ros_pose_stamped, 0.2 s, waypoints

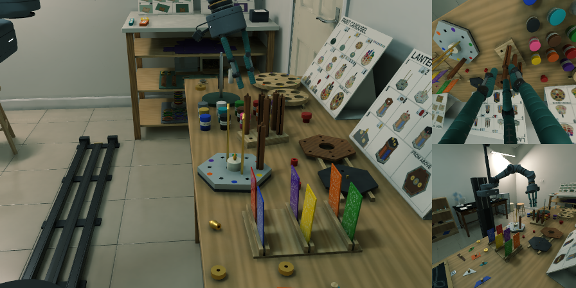R 758 114 996, 28 -24 -93, -35 87 -34, 31. Base. Camera 564 -1033 1360, 9 90 -43, 100 -10 0
pose: {position: {x: 0.7584, y: 0.1142, z: 0.9964}, orientation: {x: -0.201, y: 0.961, z: -0.150, w: 0.115}}
gripper: {position: 0.0308}
base: {forward: 0.0000, left: 0.0000, turn_left: 0.000}

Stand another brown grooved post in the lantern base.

pose: {position: {x: 0.7613, y: 0.1107, z: 1.0001}, orientation: {x: -0.070, y: 0.988, z: -0.063, w: 0.122}}
base: {forward: 0.0000, left: 0.0001, turn_left: 0.000}
